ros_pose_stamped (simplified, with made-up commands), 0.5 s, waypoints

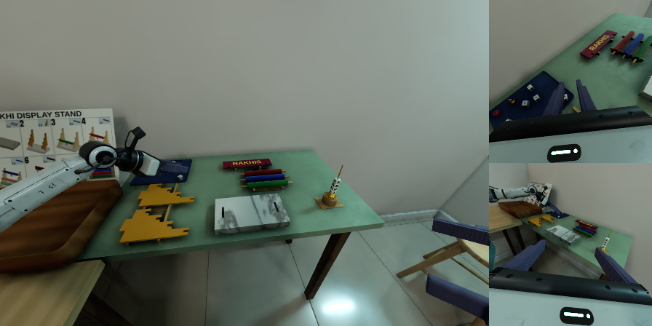R 359 -233 184, 51 80 -33, 84 -55 -4, 128. L 607 385 69, 75 -28 -60, -35 -94 0, 30. Base. Head 14 33. Camera 156 22 431, 81 20 -54, 24 -97 0
right_pose: {position: {x: 0.3586, y: -0.2325, z: 0.1844}, orientation: {x: -0.722, y: -0.376, z: -0.502, w: 0.292}}
right_gripper: {position: 0.1280}
left_pose: {position: {x: 0.6072, y: 0.3849, z: 0.0689}, orientation: {x: 0.881, y: -0.159, z: 0.438, w: 0.081}}
left_gripper: {position: 0.0303}
base: {forward: 0.0000, left: 0.0000, turn_left: 0.000}
head: {pan: 0.244, tilt: 0.575}

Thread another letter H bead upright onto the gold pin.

right_pose: {position: {x: 0.3587, y: -0.2326, z: 0.1842}, orientation: {x: -0.723, y: -0.376, z: -0.502, w: 0.292}}
left_pose: {position: {x: 0.6049, y: 0.4095, z: 0.0584}, orientation: {x: 0.886, y: -0.130, z: 0.440, w: 0.064}}
head: {pan: 0.243, tilt: 0.574}
